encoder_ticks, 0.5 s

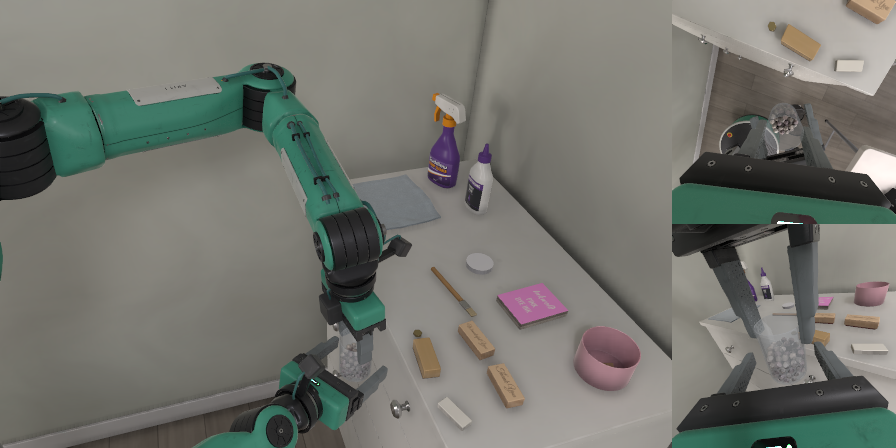R joints 61 -12 -98 61 -163 -3 -132, 542 400 1017, 17 96 -21, 99 -17 0, 86. L joints 80 67 -89 108 80 -85 98, 543 393 1068, 4 6 -100, 82 -57 -1, 51. Torso joints 788. Camera 784 -104 1715, -38 70 -61, 88 48 0
2747,1913,938,2741,196,2013,544,86,2963,2805,1038,3282,2956,1083,3160,51,788

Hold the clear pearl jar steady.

2749,1913,937,2742,198,2015,546,13,2963,2808,1038,3288,2951,1083,3164,41,788
